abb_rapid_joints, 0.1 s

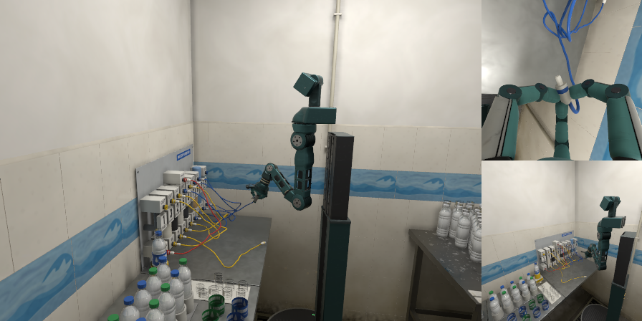R joints 41 -8 139 24 -114 67, 328 -204 234, 30 -55 -78, -31 -83 46, 10, tips 0 -11 135, 17 10 138, -8 5 135. Torso joints 828. Base. Camera 313 1631 849, 6 -98 -20, -100 -6 1
MoveAbsJ [40.9,-7.8,139.4,23.7,-113.9,66.7], vmax, fine, tool0;
g_MoveTo 9.8;
Set_thumb [0.0,-10.7,134.7];
Set_index [16.5,9.5,137.8];
Set_middle [-8.5,4.9,134.6];
Set_torso [827.6];
Set_base [0.0,0.0,0.0];

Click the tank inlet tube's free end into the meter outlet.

MoveAbsJ [42.9,-0.2,139.5,23.1,-113.7,72.3], vmax, fine, tool0;
g_MoveTo 0.4;
Set_thumb [0.0,2.1,124.4];
Set_index [-11.5,-6.5,113.9];
Set_middle [10.6,-6.4,117.0];
